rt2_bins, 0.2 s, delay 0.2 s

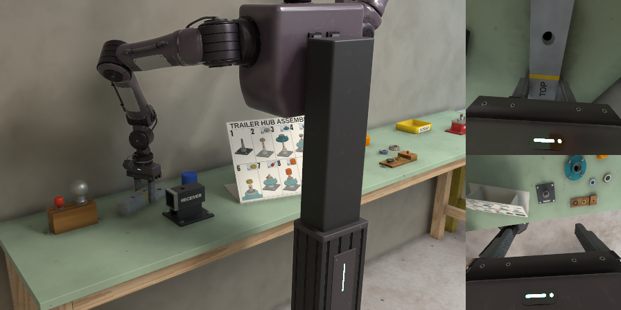R 356 -500 539, 0 0 -100, 0 -100 0, 110. L 490 266 16, 0 0 -100, 87 49 0, 40. Base. Camera -933 838 658, 80 -52 -31, -55 -84 0

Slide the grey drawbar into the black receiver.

0 128 128 128 128 128 128 0 113 133 137 129 128 154 185 128 128 128
